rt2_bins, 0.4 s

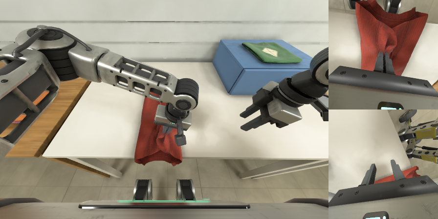R 310 -267 911, 7 19 -98, -93 36 0, 42. L 319 -8 829, 7 20 -98, 14 97 21, 4. Base. Head 0 52. Camera 116 0 1216, 62 0 -78, 0 -100 0

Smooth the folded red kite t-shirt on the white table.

0 128 128 128 128 128 128 157 128 132 134 128 128 128 253 128 128 128 128 128
